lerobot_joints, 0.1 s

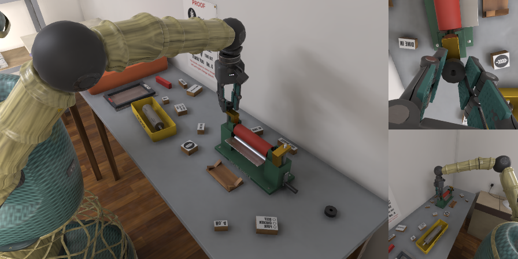R joints 137 3 54 84 144 73 132, 718 160 179, -1 1 -100, -97 -24 1, 28. Torso joints 410. Camera 692 -680 722, -9 79 -61, 100 6 -6
{"j1.pos": 136.7, "j2.pos": 2.9, "j3.pos": 53.8, "j4.pos": 83.7, "j5.pos": 143.9, "j6.pos": 72.7, "j7.pos": 132.0, "grip.pos": 25, "t1.pos": 410.2}

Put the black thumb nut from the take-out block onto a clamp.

{"j1.pos": 139.5, "j2.pos": 0.0, "j3.pos": 48.9, "j4.pos": 83.1, "j5.pos": 149.8, "j6.pos": 70.5, "j7.pos": 152.8, "grip.pos": 18, "t1.pos": 410.0}
